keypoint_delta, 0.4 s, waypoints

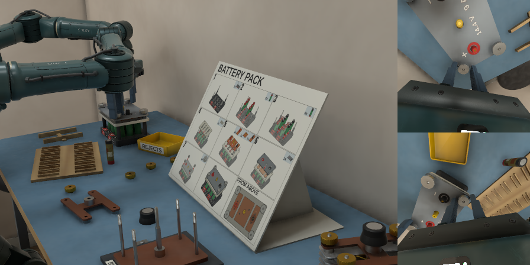R -254 385 1481, 0 100 -1, -34 -1 -94, 31. L -246 386 1649, 0 100 0, -94 0 35, 31. Base. Camera 485, -2 29 96, 100 5 0

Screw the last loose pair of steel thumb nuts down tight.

R499501499454500494550500509 L500500500508500451494500548 B501500500
